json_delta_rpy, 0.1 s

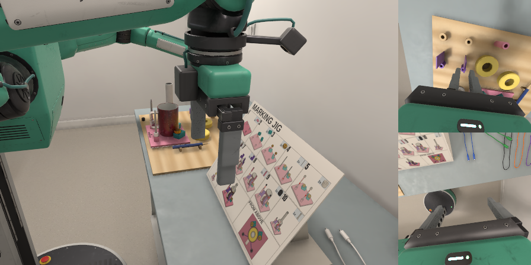R 425 -549 384, 0 0 -100, 0 -100 0, 110. L 684 375 107, -1 0 -100, 0 -100 0, 21. Base. Camera 313 -871 579, 26 86 -44, 96 -28 2

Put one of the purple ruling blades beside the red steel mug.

{}
